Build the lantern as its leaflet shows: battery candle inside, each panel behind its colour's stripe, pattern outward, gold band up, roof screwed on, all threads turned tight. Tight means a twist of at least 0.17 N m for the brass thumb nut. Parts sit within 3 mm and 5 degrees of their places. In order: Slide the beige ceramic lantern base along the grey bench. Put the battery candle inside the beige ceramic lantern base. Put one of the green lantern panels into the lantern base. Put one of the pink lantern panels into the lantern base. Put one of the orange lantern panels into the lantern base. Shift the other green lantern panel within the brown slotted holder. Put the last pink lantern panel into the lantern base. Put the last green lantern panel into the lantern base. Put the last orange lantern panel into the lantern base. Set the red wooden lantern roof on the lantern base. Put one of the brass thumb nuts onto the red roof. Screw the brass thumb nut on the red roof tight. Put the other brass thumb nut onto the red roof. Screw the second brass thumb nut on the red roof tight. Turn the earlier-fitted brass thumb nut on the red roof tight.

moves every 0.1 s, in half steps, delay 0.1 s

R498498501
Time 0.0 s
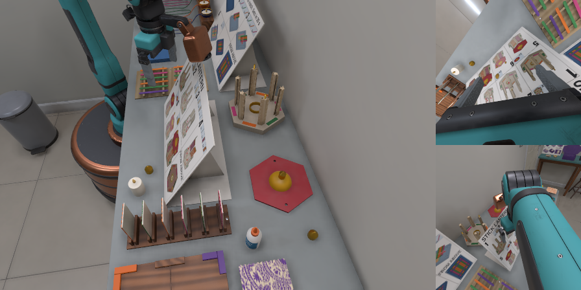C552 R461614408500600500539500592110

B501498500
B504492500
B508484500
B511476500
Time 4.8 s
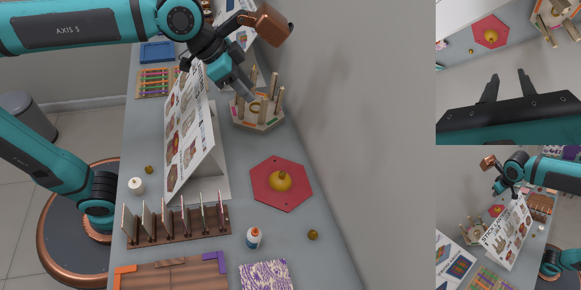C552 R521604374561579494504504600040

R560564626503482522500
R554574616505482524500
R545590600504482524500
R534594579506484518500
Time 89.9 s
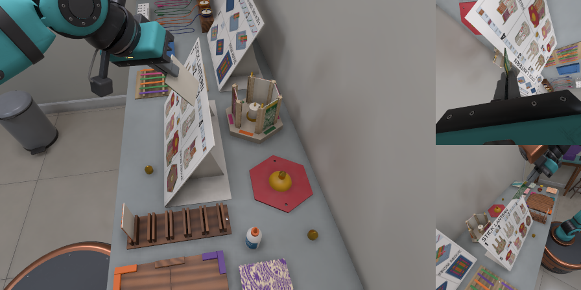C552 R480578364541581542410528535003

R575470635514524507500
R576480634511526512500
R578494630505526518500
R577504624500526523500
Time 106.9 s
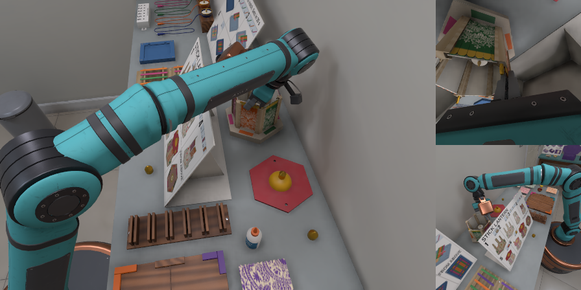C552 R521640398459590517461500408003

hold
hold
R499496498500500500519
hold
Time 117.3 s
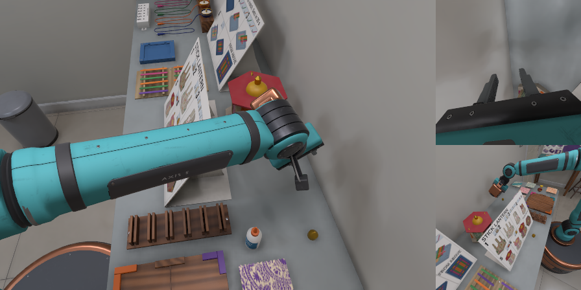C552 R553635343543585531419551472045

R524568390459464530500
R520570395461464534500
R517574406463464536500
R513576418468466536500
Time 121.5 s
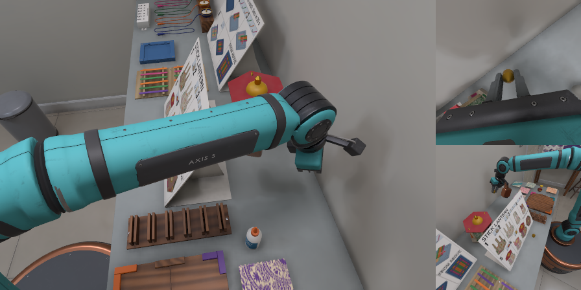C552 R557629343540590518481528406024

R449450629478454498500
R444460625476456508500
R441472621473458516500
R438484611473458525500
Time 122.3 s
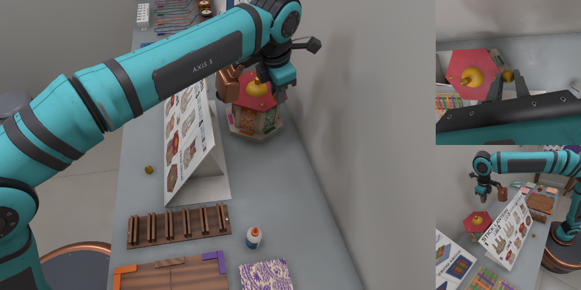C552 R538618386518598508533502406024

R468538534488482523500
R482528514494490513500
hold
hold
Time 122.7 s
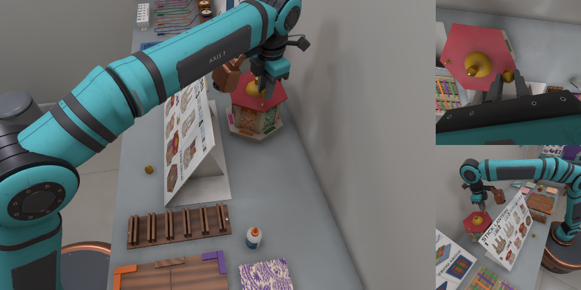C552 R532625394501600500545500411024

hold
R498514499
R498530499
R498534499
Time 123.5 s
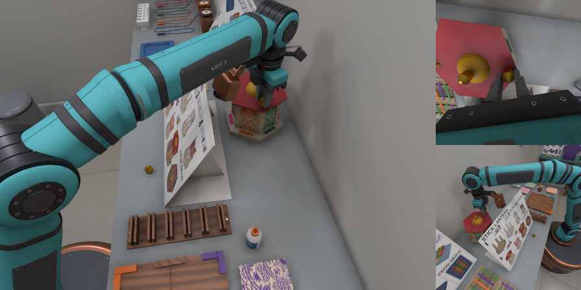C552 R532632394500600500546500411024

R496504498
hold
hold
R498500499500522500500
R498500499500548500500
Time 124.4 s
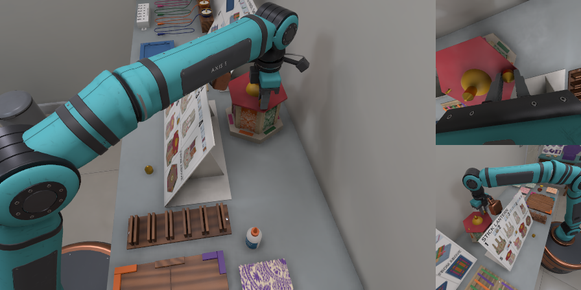C552 R532633394500600500496500400024

R498498498502626500500
R497498499500626500500
R497498499502624499500
R497498500501624499500
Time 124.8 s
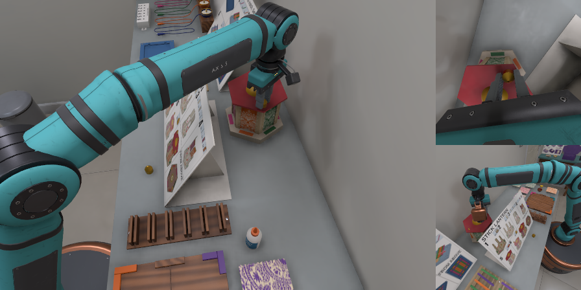C552 R532633394500600499426500433024

R498498499501624498500
R498498499501624498500
R498498500500624498500
R498498498500616498500
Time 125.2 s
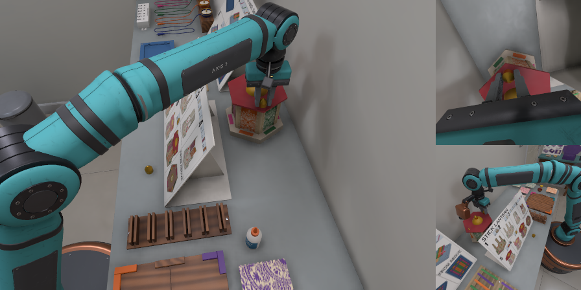C552 R532633394500600500400500504024

R498498498500580498500
hold
R497498499500510500500
hold
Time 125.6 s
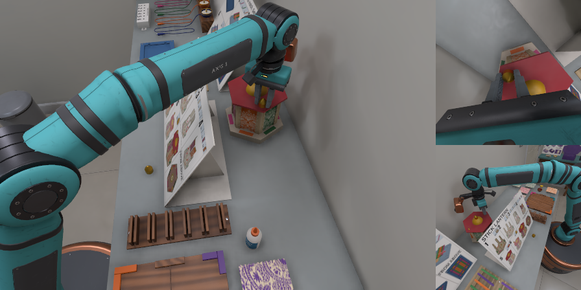C552 R532633394500600500412500547024

hold
R497498499499478498510
R497498499499454498508
R497498499500420500500
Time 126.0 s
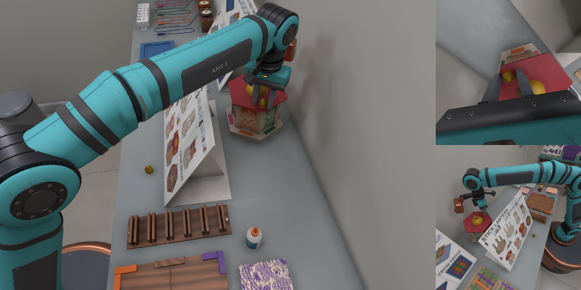C552 R532634394500600500409500541034

R497496499500396500500
R498496499500380500500
R498496498500376500500
R498496498500376500500
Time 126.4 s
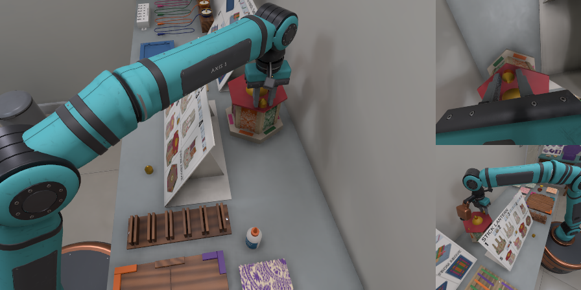C552 R532634394500600500402500478032

R498498499500376500500
R498498499500376500500
R497496500499376502500
R497496500498376501500
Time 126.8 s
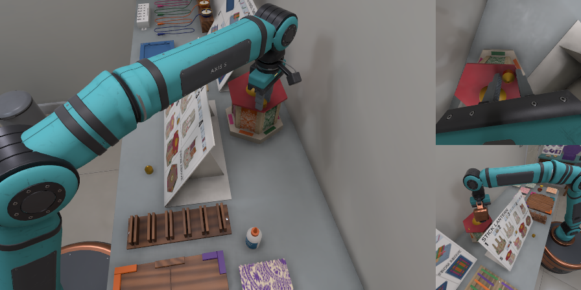C552 R532634394501600500446501416032

R497496499498376501500
R498498499500376500500
R498496498500384500500
R496496500500420500500
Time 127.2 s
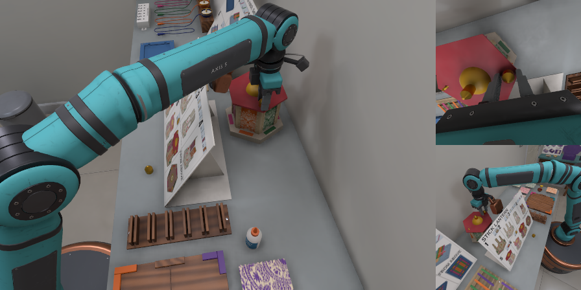C552 R532634394500600500522500402032

hold
hold
R498498499
R498498499500500500500
hold
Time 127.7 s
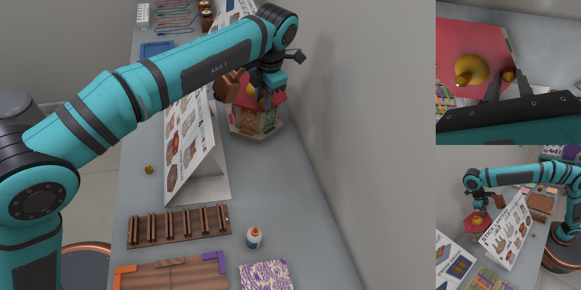C552 R532634394500600500546500411032

hold
R496496498500522500484
R498496499500548500500
R498496499500582500500
R498496499500604500500
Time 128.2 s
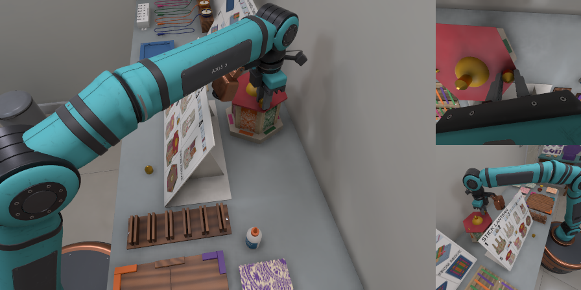C552 R532634394500600500535500406024

R498496500500618500500
R498496498500622500500
R498496498500624500490
R497496499500624500500
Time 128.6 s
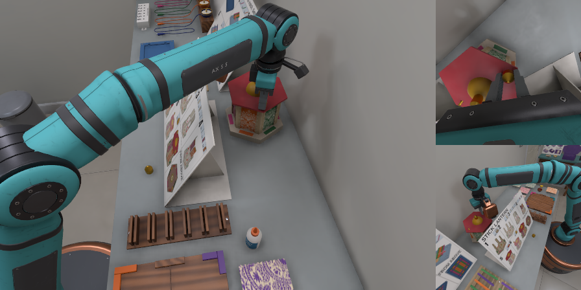C552 R532634394500600500467500406023

R497496499500624500500
R497496500500624500500
R498496499500624500500
R498496499500624500500
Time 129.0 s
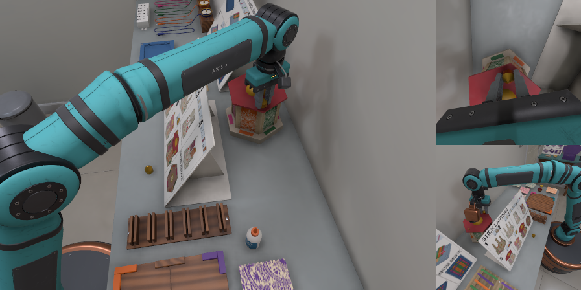C552 R532634394500600500410500456023

R498496499500624500500
R498496498500618498500
R498496498500580498500
R497496499500538500500
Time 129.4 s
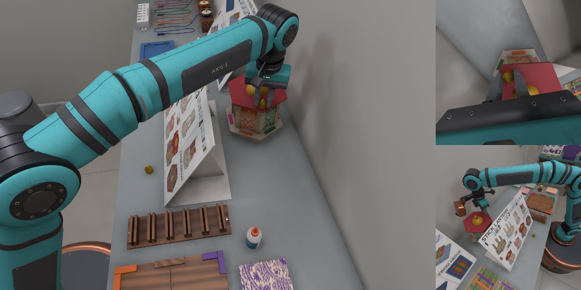C552 R532634394500600500405500532023

R497496499500510500500
hold
hold
R497496499500478500510
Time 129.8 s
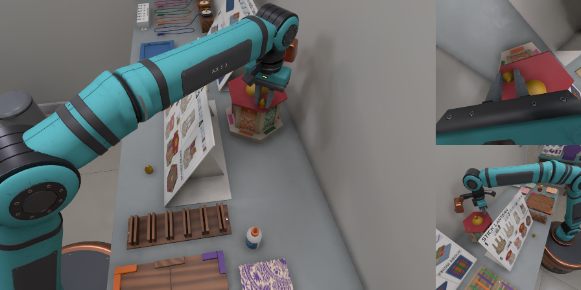C552 R532634394500600500412500548023

R497496499499452498509
R497496499499418498500
R497496499500396500500
R498496499500382500500
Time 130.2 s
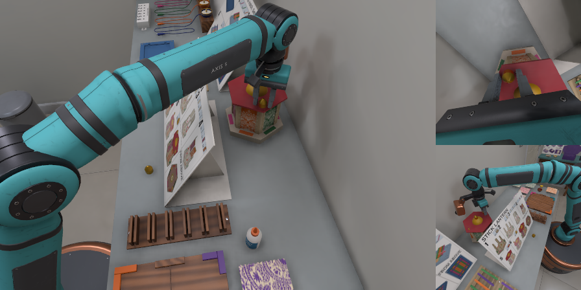C552 R532634394500600500403501524032

R498496498500378500500
R498498500500376500500
R498496499500376500500
R498498499499376502500
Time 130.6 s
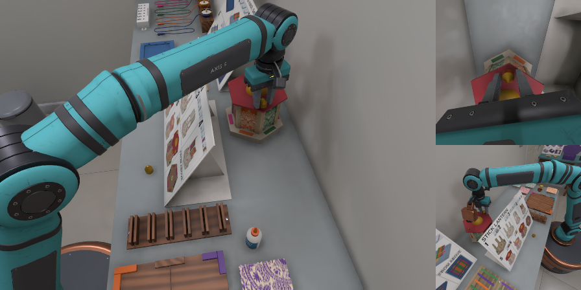C552 R532634394501600500413501451032

R497496497499376502500
R497496500498376501500
R497496499500376500500
R498498499500376500500
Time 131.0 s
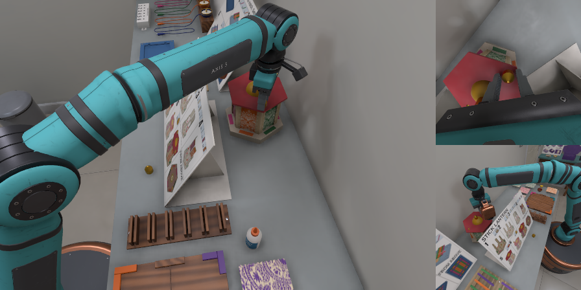C552 R532634393500600500473500404032

R498498498500384500500
R498496500500420500500
R498496499498460499500
hold
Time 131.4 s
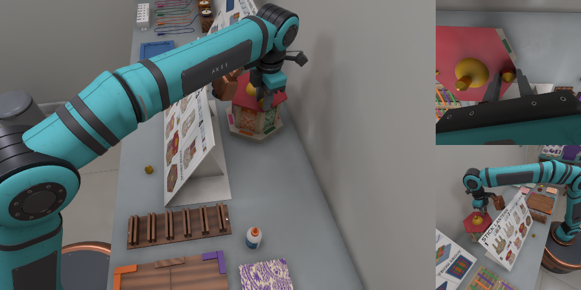C552 R532634394500600500542501409032

hold
hold
R496498500500524500484
R496498500500548500500
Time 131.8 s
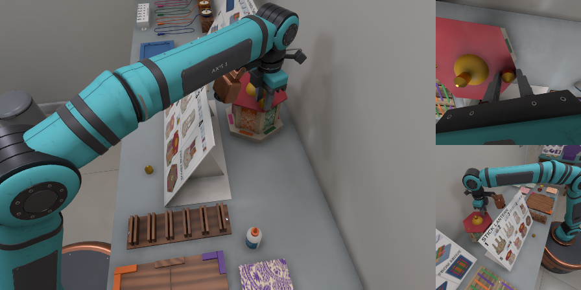C552 R532634393500600500546500411032

R496498498501582498500
R498496499501604498500
R498496500502620500500
R498496500502624500500
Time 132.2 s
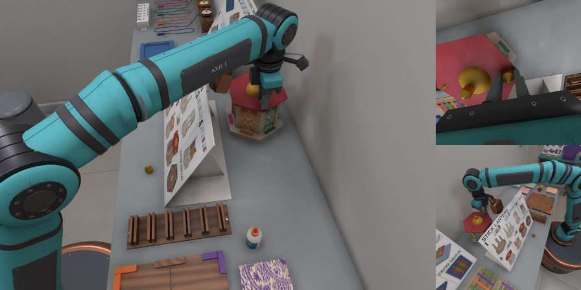C552 R532634394500600500505500400024

R498496498502624500490
R497496499502624499500
R497496499502624499500
R497496500501624499500
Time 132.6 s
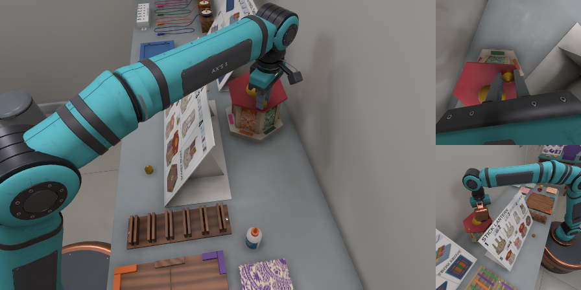C552 R532634394500600500433500426023

R498496499501624498500
R498496499501624498500
R498496500500624498500
R498496500500616498500
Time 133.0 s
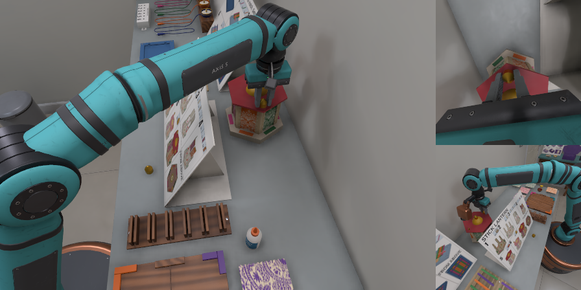C552 R532634394500600500400500495023

R498496498500580498500
R497496499
hold
hold
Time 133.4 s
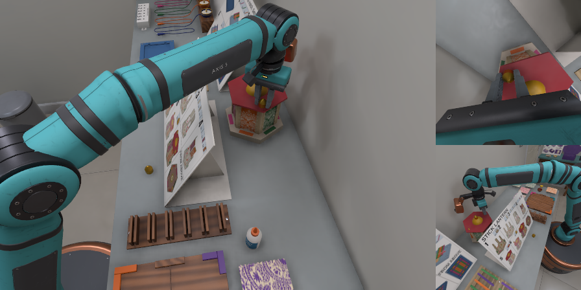C552 R532634394500600500412500547023

hold
R497496499499480498510
R497496499499454498509
R497496499500420500500
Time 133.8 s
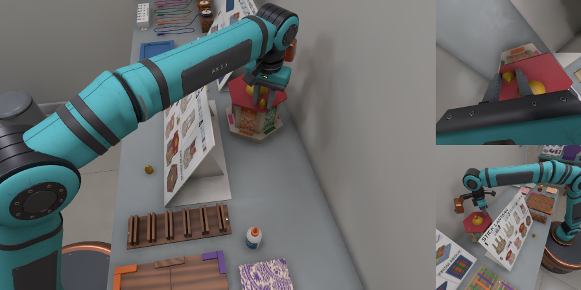C552 R532634394500600500409500542033

R497496499500396500500
R498498499500380500500
R498498498500376500500
R498496500500376500500
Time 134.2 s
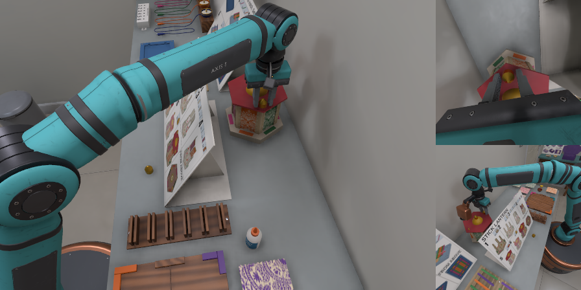C552 R532634394500600500402500478032

R498496499500376500500
R498496499500376500500
R498498499500376500500
R497496500500376500500
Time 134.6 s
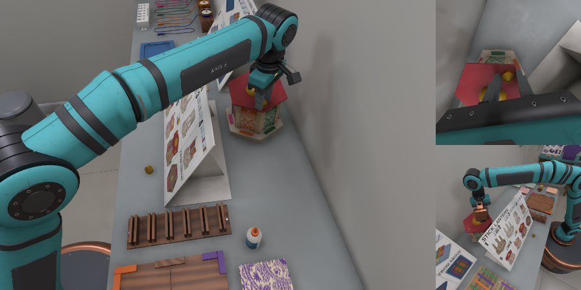C552 R532634394500600500446500416032

R497496499498376501500
R498496499498376501500
R498498498498384500500
R498498500500420500500
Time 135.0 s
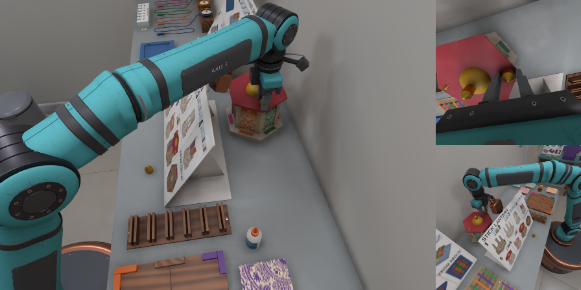C552 R532634394500600500521500402032

hold
R496496498500490500500
hold
hold
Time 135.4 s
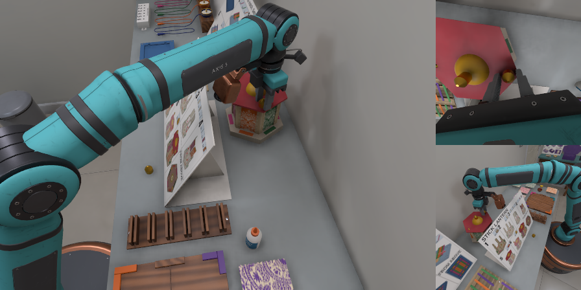C552 R532634394500600500546500411032

R498496499500522500484
R497498501500548500500
R498498499500582500500
R498498499500606500500
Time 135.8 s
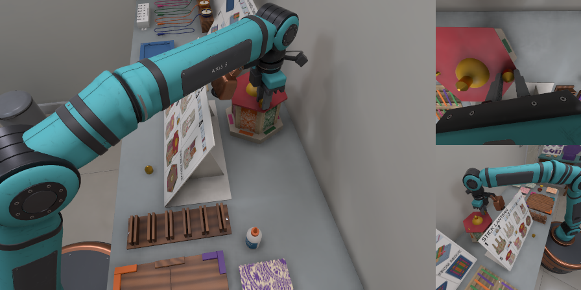C552 R532634394500600500530500405024

R498498500500620500500
R498498500500624498490
R498498498500624498500
R497498499500624500500
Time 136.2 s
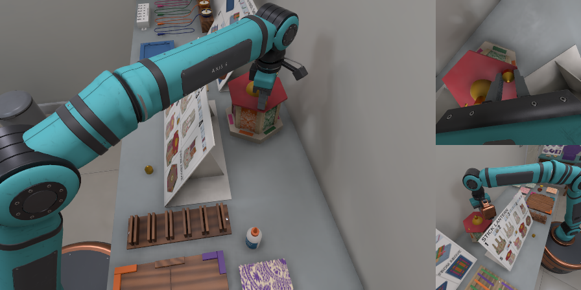C552 R532634394500600500457500410024

R499498498500624500500
R499498499500624500500
R498496499501622498500
R498496499501622498500
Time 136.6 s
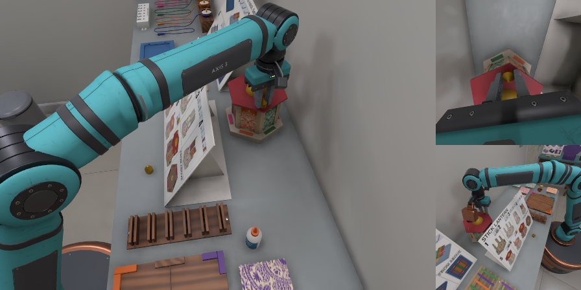C552 R532634394500600500406500466024

R499496498500624498500
R498496498500618500500
R498496498500580498500
R497496499499538498500
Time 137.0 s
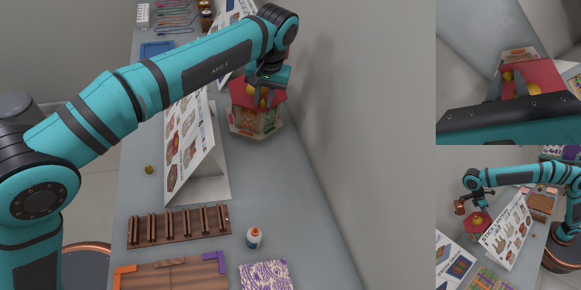C552 R532634394500600500408500539024

hold
hold
hold
R497496499500478500510
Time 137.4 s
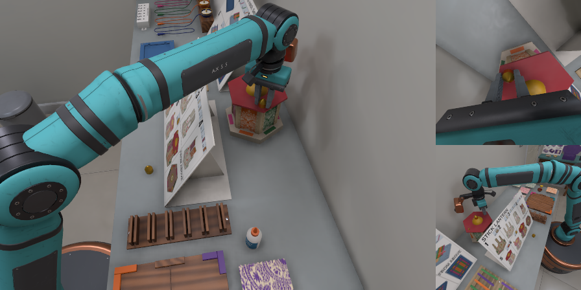C552 R532634394500600500412500547024

R497496499500454500508
R497496499500420500500
R497498499499396498500
R498498499500380498500
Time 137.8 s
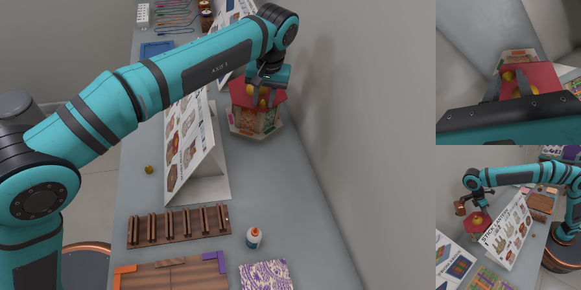C552 R532633394500600500401500516032

R498498498500376500500
R498496498500376500500
R498496499500376500500
R497496498500376500500
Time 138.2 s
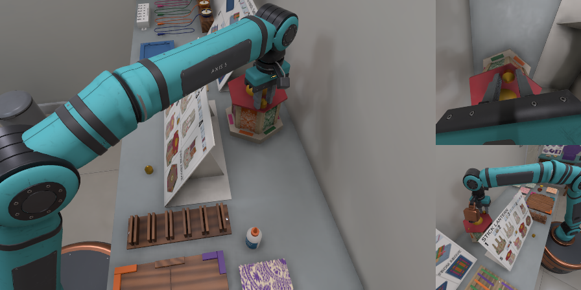C552 R532634394500600500418500442032

R496496499499376502500
R497496500498376501500
R498496501500376500500
R498498499500376500500
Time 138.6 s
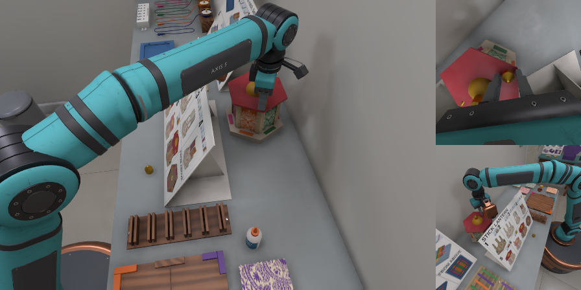C552 R532634394500600500483500401032

R498498498500384500500
R498498498498420500500
R498496499
hold
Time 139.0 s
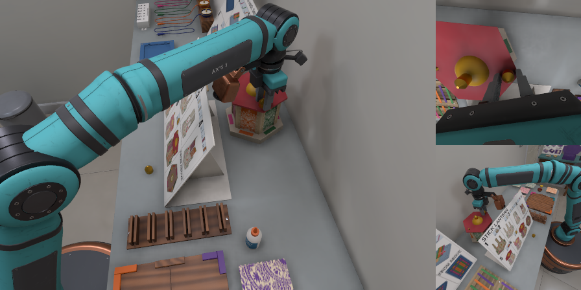C552 R532634393500600500545500411032

hold
hold
R498498499500522500484
R498498499500546500500
R496498498501580498500
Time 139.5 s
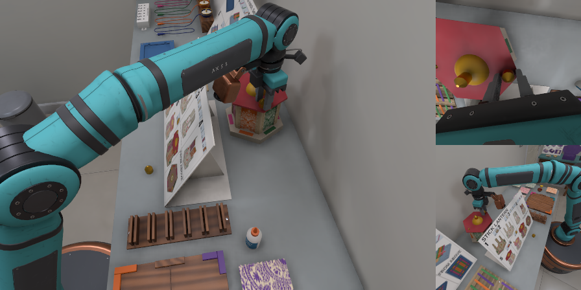C552 R532634394500600500543500410032

R496498499501604498500
R496498499500620500500
R496498500502624500500
R498498498502624500500
